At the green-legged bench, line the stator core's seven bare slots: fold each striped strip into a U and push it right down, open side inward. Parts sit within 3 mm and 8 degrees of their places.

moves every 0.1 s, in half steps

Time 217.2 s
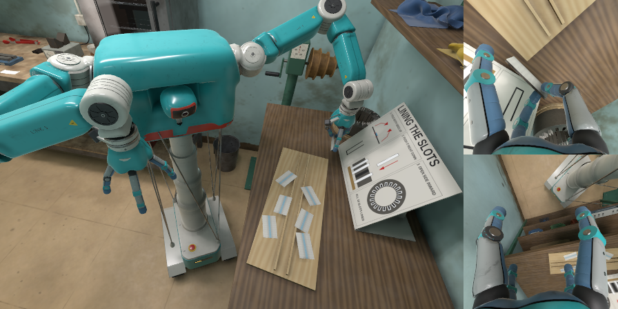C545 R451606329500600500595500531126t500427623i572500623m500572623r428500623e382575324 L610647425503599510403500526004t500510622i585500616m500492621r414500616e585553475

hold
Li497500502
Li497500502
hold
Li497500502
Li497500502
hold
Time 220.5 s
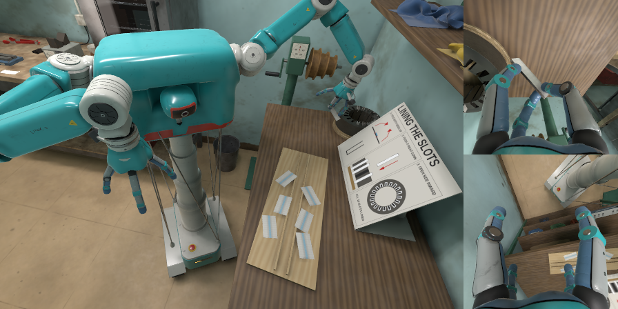C545 R451606329501600500595500531126t500427623i572500623m500572623r428500623e382575324 L620642473482597517433500426004t500510622i548500628m500492621r414500616e577545484

L517508579505450504500i494500500
L515510572505454504500i494500500
L513514560505462504500i495500500
L510514545503470503500i496500500
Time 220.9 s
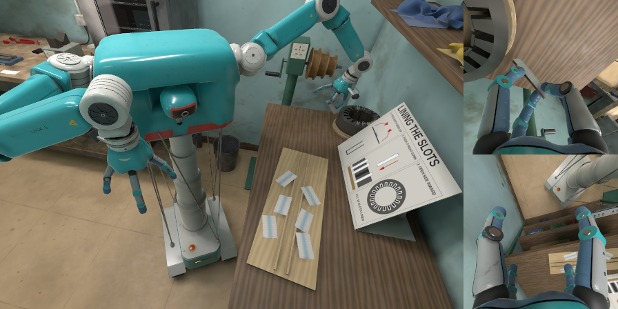C545 R451606329501600500595500531126t500427623i572500623m500572623r428500623e382575324 L623645487474596512459501409004t500510622i542500628m500492621r414500616e580548483

L505508525502484501500
hold
hold
L498498499500500500500i499500499
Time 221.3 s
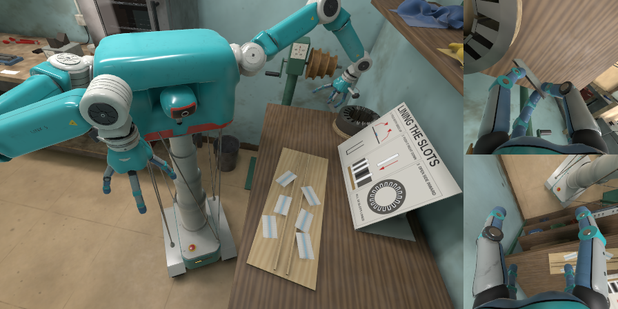C545 R451606329500600500595500531126t500427623i572500623m500572623r428500623e382575324 L623646489473596511464501407004t500510622i540500628m500492621r414500616e581550482

L500498500
Li499500499
Li498500499
Li497500499
L503498500
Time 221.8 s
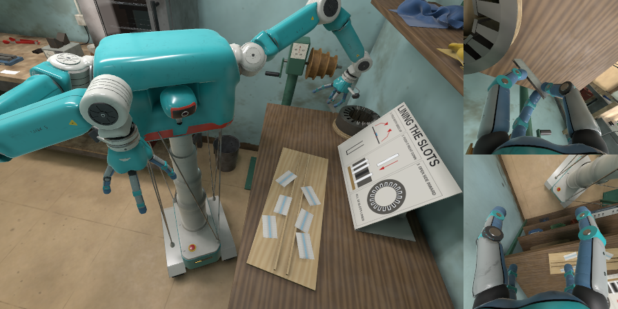C545 R451606329500600500595500531126t500427623i572500623m500572623r428500623e382575324 L623646489473596511464501407004t500510622i537500626m500492621r414500616e581550482

L515502497i497500499
L528502495498502499500
L527496496497502495500i497500499
L518486497495502488500
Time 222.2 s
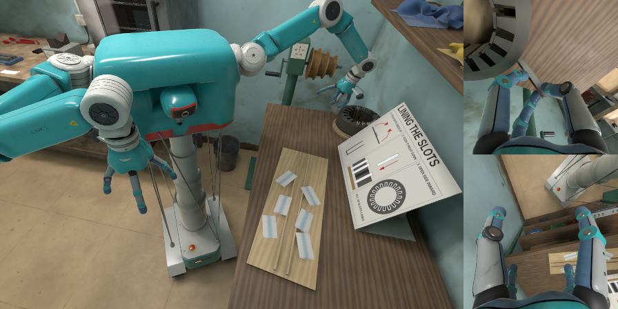C545 R452606329500600500595500531126t500427623i572500623m500572623r428500623e382575324 L629646488476597510463500407004t500510622i534500625m500492621r414500616e583552480

L514482496494500482500i498500499
L512484495494500482500i498500499e481486520
L515486494493500484500i498500499
L517488496493500484500i498500499
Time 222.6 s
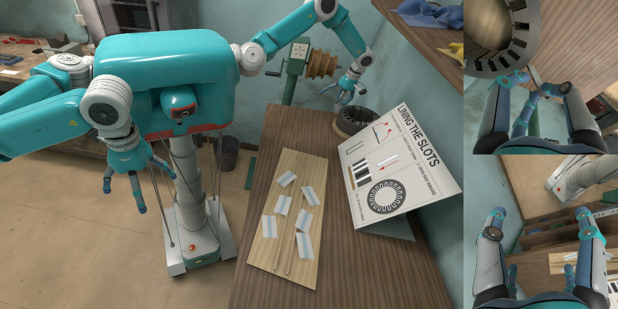C545 R451606329500600500595500531126t500427623i572500623m500572623r428500623e382575324 L632643486488599505463500407004t500510622i532500624m500492621r414500616e579549484

L517488496493500484500i498500499
L515490494493500484500
L516492493493500484500
L516492493494500485500
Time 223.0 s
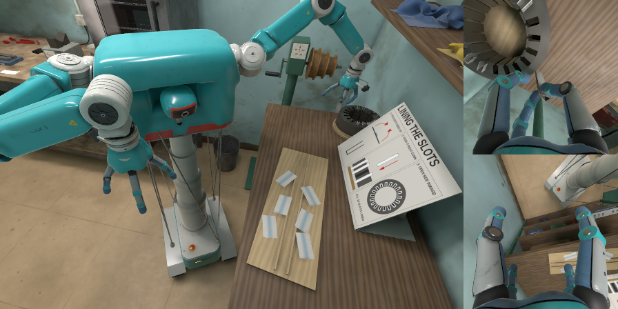C545 R451606329500600500595500531126t500427623i572500623m500572623r428500623e382575324 L636641485500600500463500407004t500510622i531500623m500492621r414500616e576547486

L510486498
L502478501498500496500
L499468502
L500462500500502500500
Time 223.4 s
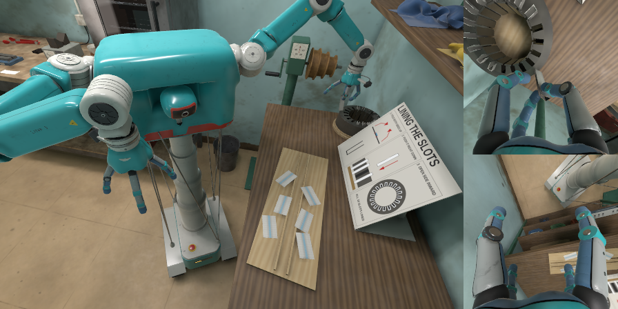C545 R451606329500600500595500531126t500427623i572500623m500572623r428500623e382575324 L637637485504600499463500407004t500510622i530500623m500492621r414500616e574545488

L504464501502514504500
L510472500504528508500
L519484503505534509500
L526492503505536509500
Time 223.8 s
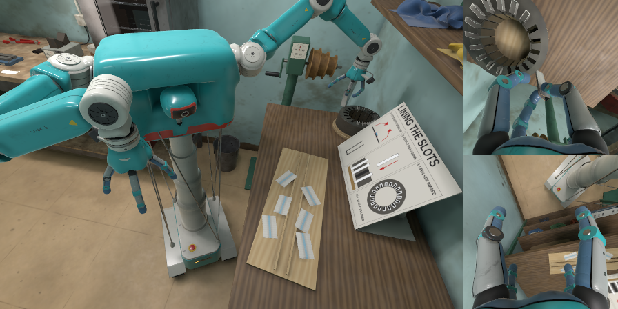C545 R451606329501600500595500531126t500427623i572500623m500572623r428500623e382575324 L639631485498600502445501417004t500510622i530500623m500492621r414500616e575545487

L530498504505536509500
L530500504508534509500
L530500501509534508500
L530500501508534506500
